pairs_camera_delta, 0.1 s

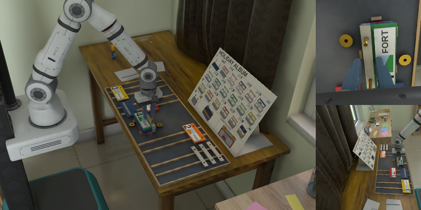R -40 43 1679, -1 80 60, -92 23 -32, 23. Camera 1112, 1 -80 -60

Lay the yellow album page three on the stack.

position x=-10 y=-33 z=-6 grip=+39
